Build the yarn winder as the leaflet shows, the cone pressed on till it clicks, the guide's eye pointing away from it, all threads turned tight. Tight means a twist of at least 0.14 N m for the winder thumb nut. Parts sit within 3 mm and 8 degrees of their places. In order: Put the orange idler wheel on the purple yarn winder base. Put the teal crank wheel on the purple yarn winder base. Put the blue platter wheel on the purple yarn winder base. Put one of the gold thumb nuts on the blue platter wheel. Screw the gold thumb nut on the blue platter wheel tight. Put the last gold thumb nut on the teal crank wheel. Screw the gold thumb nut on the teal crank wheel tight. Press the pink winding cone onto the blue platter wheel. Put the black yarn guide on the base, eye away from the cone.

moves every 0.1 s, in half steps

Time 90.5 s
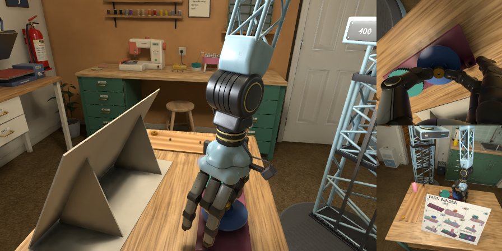C523 R523597361500600500424500435020t500476658i530594676m500520659r470595677e562424392

R501500496500614500500
R501500496502614501500
R501498496502614501500
R499498496502614501500
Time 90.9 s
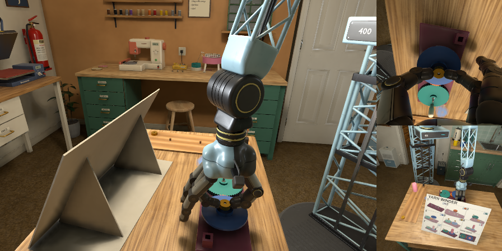C523 R523597362501600500401501512020t500476658i530594676m500520659r470595677e568424383

R499500496499614502500
R499500496499614502500e529504457
R499500496502614501500
R499500496502614501500
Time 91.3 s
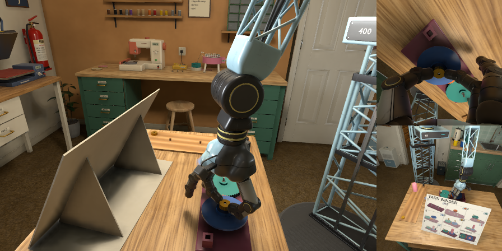C523 R524597361500600500443501582020t500476658i530594676m500520660r470595677e574425373

R499498496502614501500
R499498497499612502500e534510456
R499500497499610502500
R498500499500606500500
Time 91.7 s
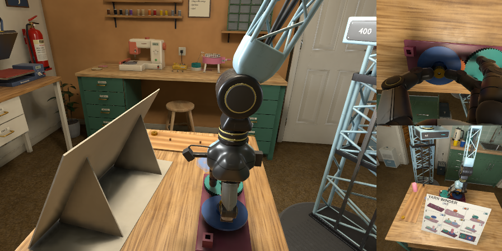C523 R524597361500600499521501598020t500477658i530594676m500521660r470595677e581428364

R498498499502600501500
R498498499502566501500
R500498500500526500500
hold
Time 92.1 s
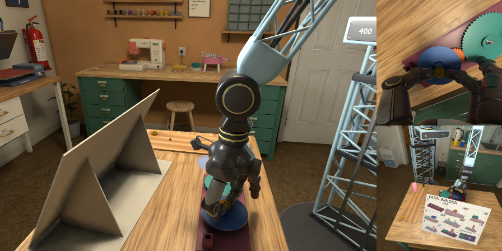C523 R524597361500600500565500576020t500477658i530594676m500521660r470595677e586431358

hold
Rt500503498m500494498
R499500502500496500500t500501500m500499500
R499500502500492500500t500499500m500501500
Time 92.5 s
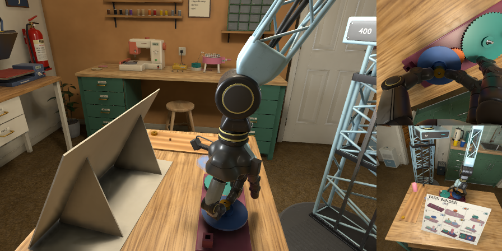C523 R524597361500600500564500577021t500476658i530594676m500521660r470595677e586430358

R500500500500482500500
R499500502500450500500t500499500m500501500
R499500502500416500500t500499500
R497500501500398500500t500495500i500504498m500504500r500504498
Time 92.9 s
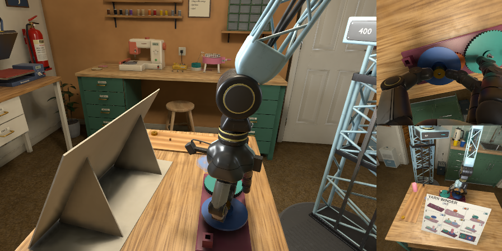C523 R524597361500600500534500594024t500475658i530594676m500523660r470595677e583429362

R500500500501392498500t500494500
R500500500501390498500t500496500
R498500499498388499500t500499500m500502500
R498500499498386499500
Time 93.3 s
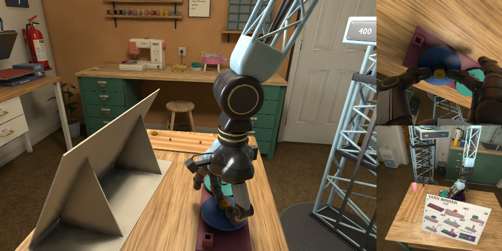C523 R523597361500600500456500590032t500471658i530598674m500526660r470598675e576426371

R498500499499386497500
R500500500501386498500i500510495r500510495
R500498500500386500500i500514493r500516490
R500498500498388499500i500519489r500516490
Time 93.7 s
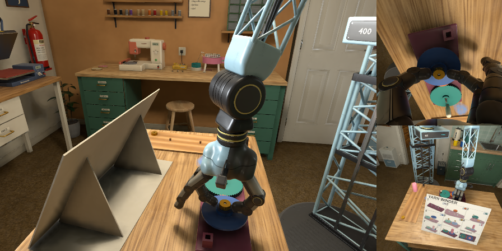C523 R523597361500600500404500526032t500471658i530606670m500527660r470607670e570424380

R500500500499388497500i500515490r500515489
R500500500501386498500i500511491r500511492
R501500498500386500500i500506494r500507494
R501500498498388499500i500504496r500504497
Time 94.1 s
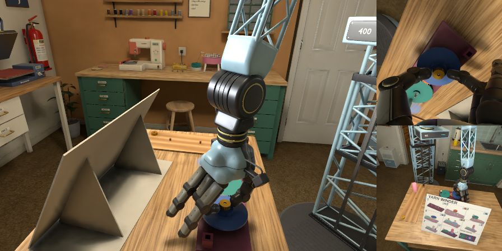C523 R523597361500600501416500446032t500471658i530621659m500527660r470623658e564424389

R500500500498388499500i500503498
R500500500500388500500r500504496
R502500501500386500500
R502500501501386498500
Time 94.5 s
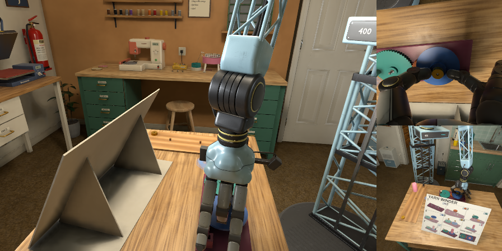C523 R523597361500600500483500401032t500471658i530625657m500527660r470622659e559425398

R501500503499388497500r500503497e469518561
R500500500498390499500r500503497
R500500500497390501500
R502500501500394500500
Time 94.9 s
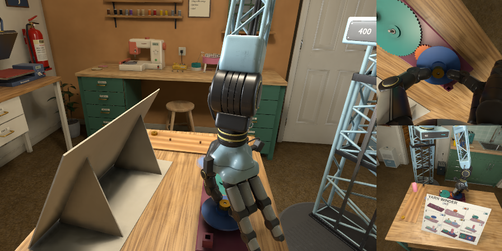C523 R523597361500600500561500421032t500471658i530625657m500527660r470621660e554428410

R502500501500398500500r500503497
R500500500498402499500
R499500502498404499500
R499500502500410500500r500503497
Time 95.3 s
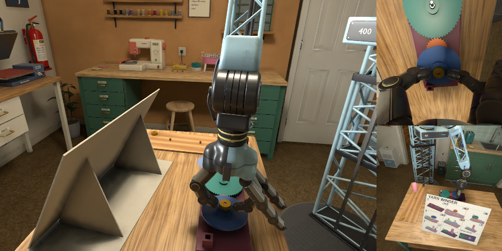C523 R523597361500600500598500482032t500471658i530625657m500527660r470620661e550433420

R500500500500442500500e490514530
R500500500500478500500r500503497
Rr500503497
Rr500503497
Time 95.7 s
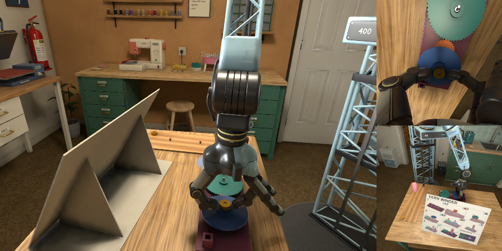C523 R523597361500600500600500508032t500471658i530625657m500527660r470618663e548435424

Rt500502500m500498500r500507494
Rt500505500m500495500
Rt500508500m500492500
Rt500506500m500499500
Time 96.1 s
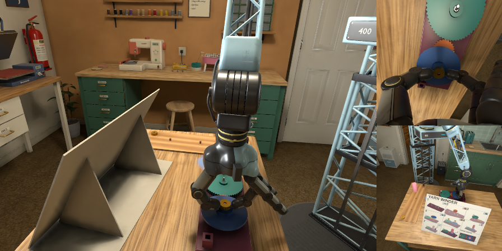C523 R523597361500600500600500508026t500475658i530625657m500524661r470624658e548435424

R500500500500502500500t500499499i500499500m500497498r500500499
R500500500500504500500t500500498i500496503m500493496r500496503
R500500500500506500500t500503497i500493506m500488494r500492506
R500500500499506502500i500492506r500493506
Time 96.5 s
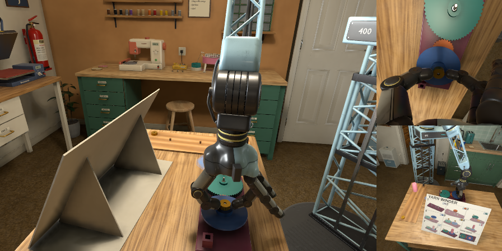C523 R523597361500600500600500505025t500475657i530620661m500524660r470614666e548435423

R498500499499510502500t500506498i500492506m500488495r500495504
R498498499500538500500i500492506m500488495r500497502
R498498499500572500500t500505498i500492505r500497502
R499498497500592500500i500492505r500497502
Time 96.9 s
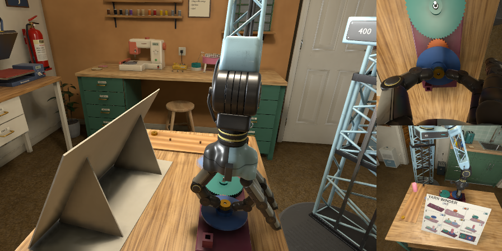C523 R523597361500600500595500470025t500476657i530609669m500524661r470610669e550433420

R499498497500598500500i500492505r500497502
R500500500500602500500i500492505r500497502
R499500502502604501500i500492505
R500498500502608501500i500494503
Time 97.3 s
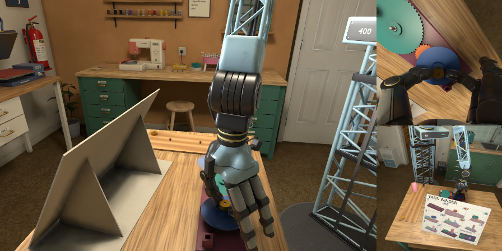C523 R523597361500600500549500413025t500475658i530600675m500523660r470607671e554428410

R498498499502610501500
R500498500502612501500
R500498500502614501500i500498501
R500500500502614501500i500497501
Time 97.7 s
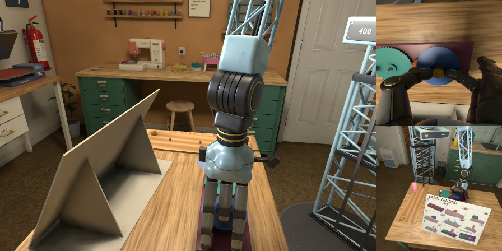C523 R523597361500600500469500405025t500475658i530597676m500523660r470607671e559425399

R500500500500614500500t500506497e522494459
R502498501500614500500
R502498501503614499500
R503498499503614499500
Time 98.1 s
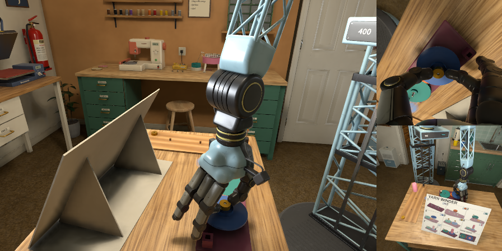C523 R523597361500600500409500459025t500475658i530594676m500523661r470607671e563424390

R503500499502612501500
R502498501500612500500
R504498499500614500500
R504498499500614500500
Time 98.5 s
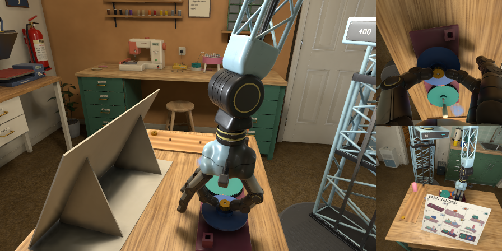C523 R523597361500600500409500541025t500475658i530594676m500523661r470607671e569424381

R503498497500614500500
R503498497500614500500
R505498497500614500500m500488494
R505500497501612498500
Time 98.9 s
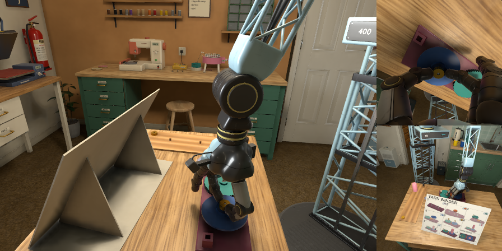C523 R523597361500600499469500595025t500475658i530594676m500524661r470607671e575425371

R503500497500610500500e532512456
R503498497500608500500t500505498
R503498497500606500500
R501498496500602500500
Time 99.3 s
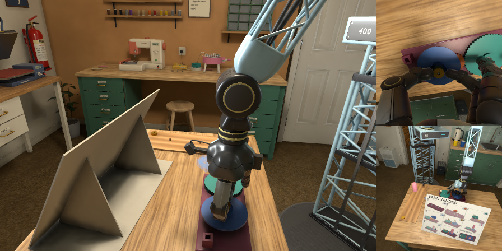C523 R524597361500600500546500589025t500476658i530594676m500524661r470607671e582428362

R501498496500570500500
R501500496500528500500
R499500497500504500500
hold
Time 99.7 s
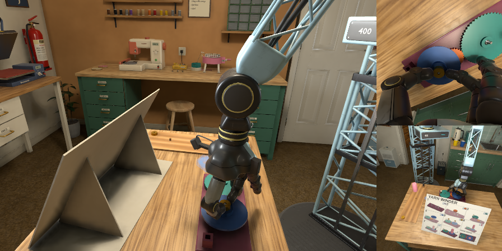C523 R524597361500600500565500576025t500476658i530594676m500524661r470607671e586430358

hold
hold
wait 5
R500500500500500500500
hold
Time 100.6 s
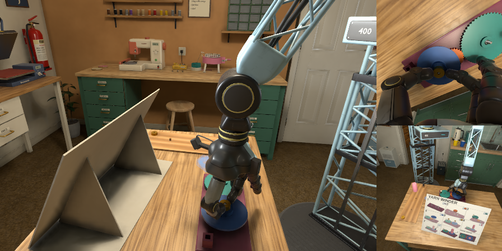C523 R524597361500600500565500576025t500476658i530594676m500524661r470607671e586430358

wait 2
R500500500500500500500
hold
Rm500487493
hold
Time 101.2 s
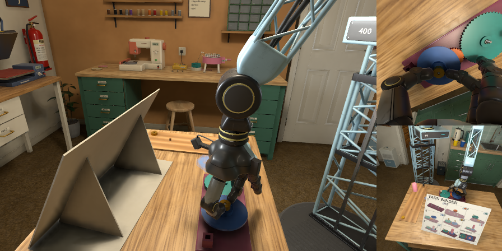C523 R524597361500600500566500575025t500476658i530594676m500524661r470607671e586430357

Rt500504498m500488494
R500500500500496500500t500502499m500495498
R501500498498492499500t500499500m500500501
R501500498498476499500m500501500
R500500500500454500500t500499500
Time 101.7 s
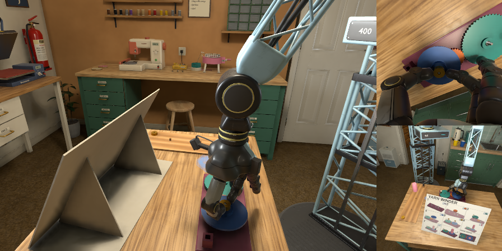C523 R524597361500600500560500580027t500475658i530594676m500525662r470607671e585430359

R500500500500428500500t500498500m500501499
R500500500501406498500t500497500m500502499
R499500502501394498500t500497500i500513494r500507495
R499500502498388499500i500517491r500510493
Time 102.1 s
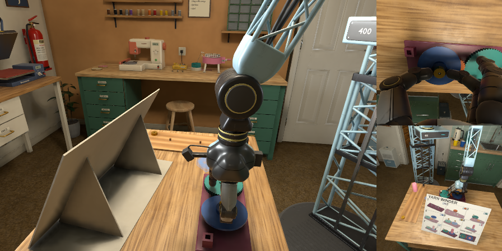C523 R524597361500600500501500600030t500473658i530597675m500527661r470608670e580427365

R500500500498386499500i500517490r500514490
R497500501501386498500i500514490m500499500r500509493
R498500499501386498500i500514490r500506495
R501500498499386497500i500511492r500505496
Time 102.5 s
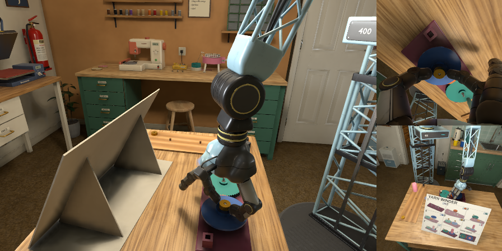C523 R523597361500600501426500568031t500472657i530618663m500527660r470621661e573425375

R500500500498388499500r500504496
R497500501498388499500i500502498
R498500499500386500500i500501499r500503497
R500500500500386500500i500502498r500503497
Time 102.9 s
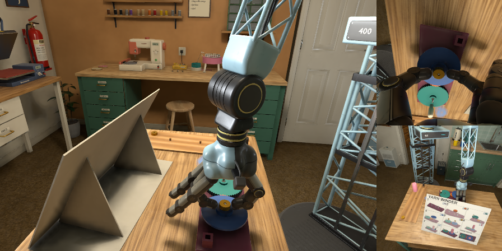C523 R523597361500600500400500491031t500472658i530622659m500526660r470621660e567424384

R500500500498388499500
R500498500499388497500i500503497
R500500500501388498500r500503497
R503500499500386500500
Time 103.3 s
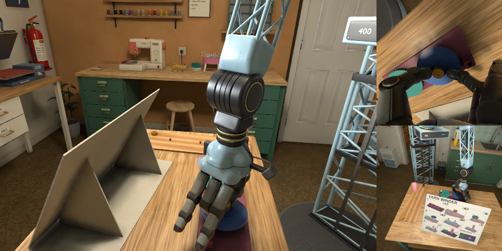C523 R523597361500600500440500420031t500472658i530622659m500526660r470620661e561425394

R503500499500386500500
R501500503498388499500r500503497
R499502502498390499500
R500500500500390500500r500503497
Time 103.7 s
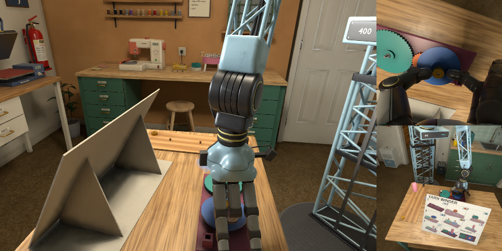C523 R523597361500600500509500400031t500472658i530622659m500526660r470619662e556427404

R501500498500392500500r500506494
R502500501500396500500
R501500503498414499500i500504496
R499500502498452499500
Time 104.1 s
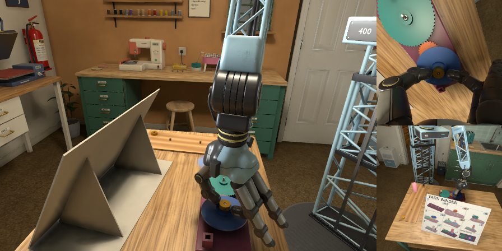C523 R523597361500600500580500440031t500472658i530622659m500526660r470619662e552430413

hold
R501500498500500500500
hold
hold
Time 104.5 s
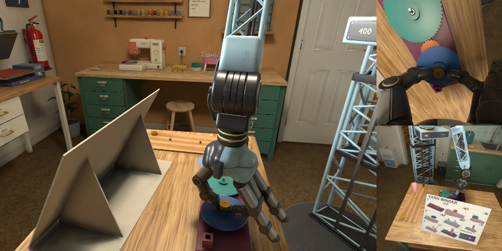C523 R523597361500600500584500446031t500472658i530622659m500526660r470619662e552430415

Rt500501501i500502498m500499500
R499498502t500504501m500495500
R501498503500502500500t500508500m500495500
Rt500505500i500503497m500495500
R501500498500504500500t500499500m500495500
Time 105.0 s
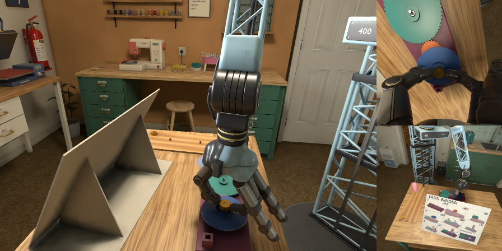C523 R523597361500600500583500445022t500476659i530621660m500522660r470619662e552430415

R501500498500508500500t500499499m500498499
R500500500500514500500t500502498i500502498m500495497r500504497
R500500500500526500500t500506496i500498502m500492495r500499500
R500500500500556500500i500494505m500491495r500495504
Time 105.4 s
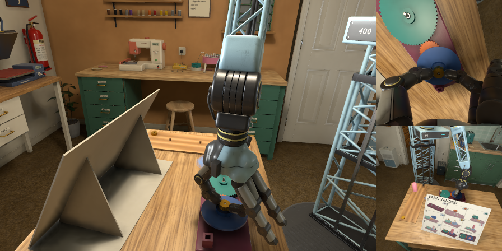C523 R523597361500600500577500436021t500475658i530619662m500520660r470620661e552429413

R500498500500586500500t500507497i500493506m500490496r500492506e516486465
R500498500502604501500i500492506r500492506
R500498500502612501500i500494504r500492505
R500498500500614500500i500495503r500492505
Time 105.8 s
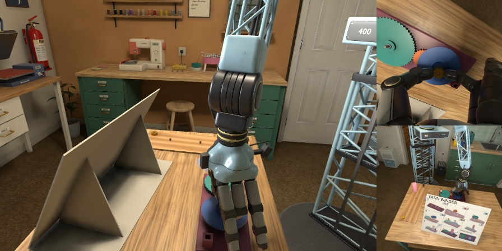C523 R523597361500600500517500401020t500476657i530611668m500519660r470610668e556426404

R500498500500614500500r500492505
R500498500500614500500i500495503r500492505
R500498500500614500500i500494503
R500498500500614500500
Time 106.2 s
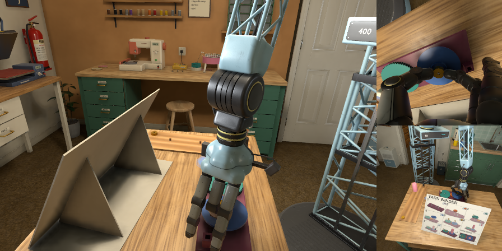C523 R523597361500600500438500422020t500476657i530605672m500519660r470601674e561424394

R500498500502614501500i500495502
R500498500502614501500i500495502
R500498500500612500500i500494503
R500498500500612500500
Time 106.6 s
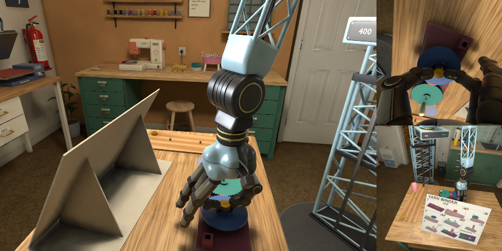C523 R523597361500600500400500494020t500476657i530598675m500519660r470600675e567424385

R500498500500610500500
R501498498502576501500
R501498498500532500500
hold
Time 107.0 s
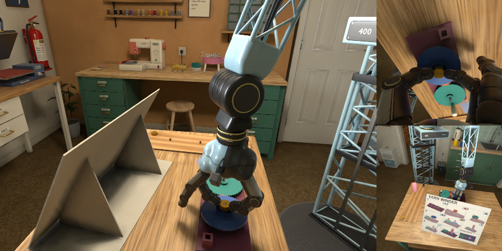C523 R523597361500600500412501548020t500476657i530595676m500520660r470600675e571424378

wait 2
Rt500509496m500485492r500501499
Rt500510495m500483490
Rt500512495m500482490r500499500
Rr500497501
